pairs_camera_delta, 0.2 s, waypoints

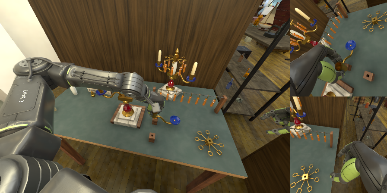R 478 109 432, -45 51 73, 41 -61 68, 34, tips 15 13 124, 16 80 126, 6 43 74, -10 40 66, -21 39 59. L 44 76 528, -4 73 68, -81 38 -46, 21, tips 15 -29 124, 24 -66 125, 6 -65 125, -10 -42 56, -22 -42 51. Base. Head 24 42. Camera 572, 0 -74 -67

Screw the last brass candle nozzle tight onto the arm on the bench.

R: position x=+0 y=+0 z=+0 rotation rx=+0.0 ry=-0.1 rz=+0.0 grip=-1 thumb thumb_x=+0 thumb_y=+0 thumb_z=+0 index index_x=+0 index_y=+0 index_z=+0 middle middle_x=+0 middle_y=+0 middle_z=+0 ring ring_x=+0 ring_y=+0 ring_z=+0 little little_x=+0 little_y=+0 little_z=+0 | L: position x=+57 y=+2 z=+14 rotation rx=+0.5 ry=-7.5 rz=-6.3 grip=-15 thumb thumb_x=+1 thumb_y=-13 thumb_z=-4 index index_x=-1 index_y=+6 index_z=-2 middle middle_x=+0 middle_y=+5 middle_z=-2 ring ring_x=+0 ring_y=+0 ring_z=+0 little little_x=+1 little_y=+1 little_z=+0 | base forward=+0 left=+0 turn_left=+0.0
